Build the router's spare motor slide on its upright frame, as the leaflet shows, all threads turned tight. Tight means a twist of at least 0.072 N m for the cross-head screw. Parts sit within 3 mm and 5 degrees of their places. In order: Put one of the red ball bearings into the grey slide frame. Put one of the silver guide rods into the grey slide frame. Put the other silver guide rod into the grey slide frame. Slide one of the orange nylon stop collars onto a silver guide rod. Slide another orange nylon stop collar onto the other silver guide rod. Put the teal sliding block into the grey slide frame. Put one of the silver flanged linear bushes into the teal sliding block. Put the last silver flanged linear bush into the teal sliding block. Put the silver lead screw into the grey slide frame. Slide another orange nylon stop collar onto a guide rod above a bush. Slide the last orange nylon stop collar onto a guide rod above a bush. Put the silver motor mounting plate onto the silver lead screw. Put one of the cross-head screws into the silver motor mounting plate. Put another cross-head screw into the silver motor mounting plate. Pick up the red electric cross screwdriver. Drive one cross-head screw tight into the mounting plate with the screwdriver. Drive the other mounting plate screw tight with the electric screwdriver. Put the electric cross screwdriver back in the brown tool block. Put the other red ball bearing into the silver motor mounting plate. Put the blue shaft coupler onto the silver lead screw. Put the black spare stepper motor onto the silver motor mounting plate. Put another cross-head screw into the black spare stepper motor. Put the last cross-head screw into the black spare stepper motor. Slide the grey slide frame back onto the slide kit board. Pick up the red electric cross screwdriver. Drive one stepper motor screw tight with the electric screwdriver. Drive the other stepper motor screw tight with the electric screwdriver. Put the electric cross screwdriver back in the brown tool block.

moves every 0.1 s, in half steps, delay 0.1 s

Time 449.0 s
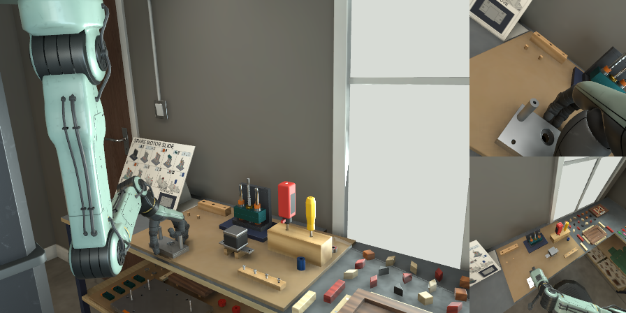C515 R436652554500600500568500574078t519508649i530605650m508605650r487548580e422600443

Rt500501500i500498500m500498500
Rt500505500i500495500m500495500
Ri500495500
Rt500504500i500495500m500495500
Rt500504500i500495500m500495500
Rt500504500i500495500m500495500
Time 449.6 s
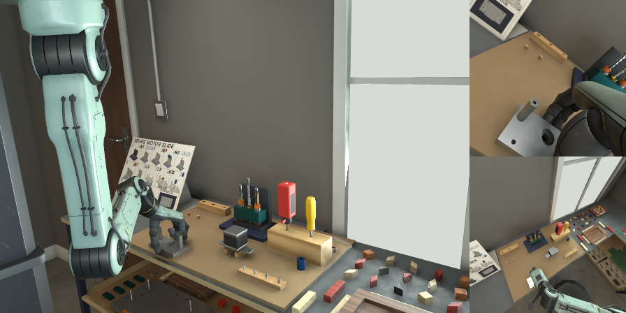C515 R436652554500600500568500574066t520512649i530598650m508598650r487548580e422600443

Rt500499500i501500500m501500500
Rt500510499i500496500m500496499r500500498
Rt501521498i499490499m500491498r500500496
Rt502529495i499486498m499486497
Rt502528496r500500496
Rt502529495i499484498m499485497r500500497
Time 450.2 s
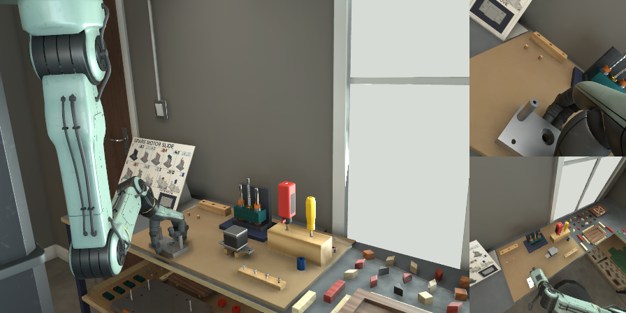C515 R436652554500600500568500574062t520515649i531596650m508596650r487548575e422600443

Rr500500497
Rm500485497r500501497
hold
Rr500501497
R500494500
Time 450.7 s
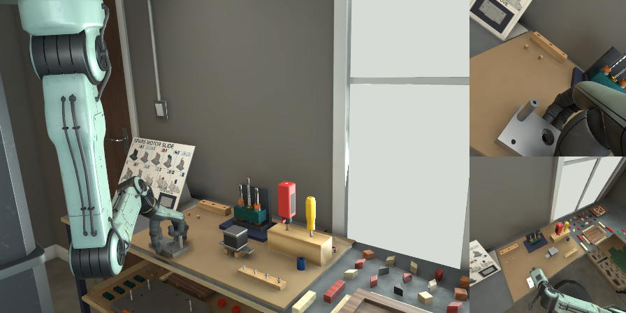C515 R436652554500600500568500574062t520515649i531596650m508596650r487549571e422600443

R500490500500498500500r500501497
R503484500500488500500
R506482501500478500500
R507488502500472500500r500501499
R508490504502468499500
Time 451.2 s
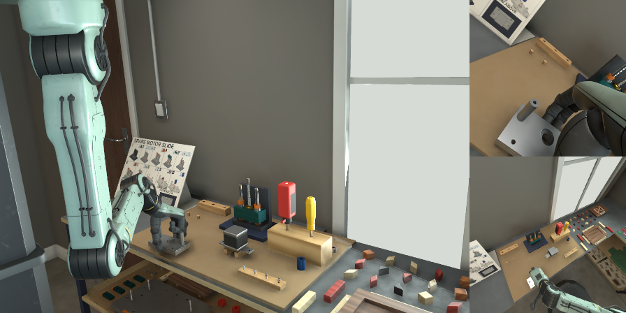C515 R437650555500600500556500583062t520515649i531596650m508596650r487551568e421600441

R510494503502464499500
R510496503501464502500
R510496503501464502500
R510496503500464500500
R508496504500464500500
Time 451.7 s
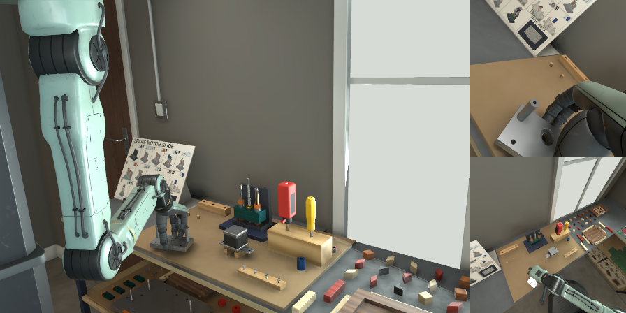C515 R439649555500600500528500596062t520515649i531596650m508596650r487551567e420600440

R508496504500464500500
R508496501500464500500
R508496501500464500500
R510496503500464500500
R508496504500464500500
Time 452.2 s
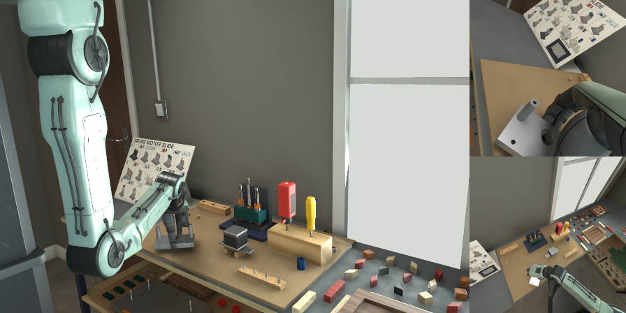C515 R442649556500600500489500599062t520515649i531596650m508596650r487551567e421600446

R508496504500464500500
R510496503500464500500
R510496503498464501500
R510496503498466501500
R508496504500466500500
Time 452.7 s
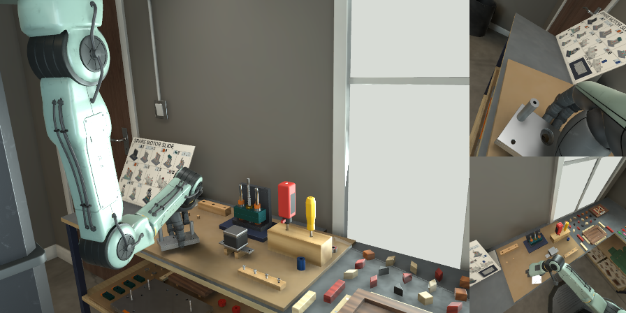C515 R445648557500600500456500590062t520515649i531596650m508596650r487551567e425600455

R508498504500464500500
R508496504498464501500
R510496503498464501500
R510496503500464500500
R508496504500464500500
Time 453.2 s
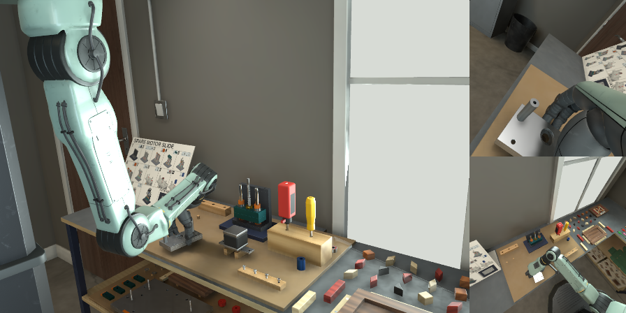C515 R447648558500600500427500569062t520515649i531596650m508596650r487551567e431598466

R507496502498464501500
R508496501498464501500
R510496503500464500500
R508494504500466500500
R508494504500466500500t503530495
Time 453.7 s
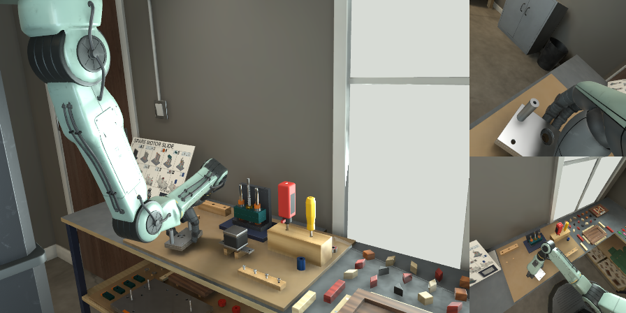C515 R449648559499600500408499540062t520515649i531596650m508596650r487551567e438594477

R510498503497466500500
R507504502497472500500
R504510502500478500500
R503510500
R500506500
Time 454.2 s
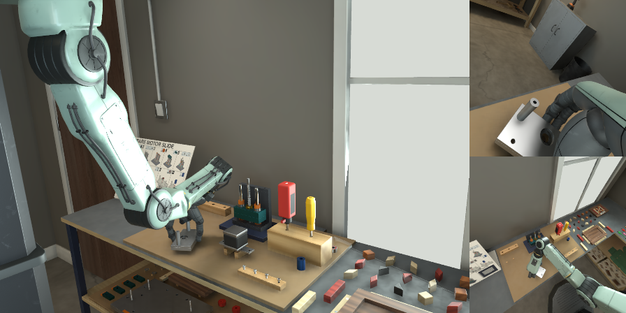C515 R451650560499600500401499517062t521515649i531596650m508596650r487551567e441591484

R500502500500500500500
hold
hold
hold
R499502498502500499500
R499506498
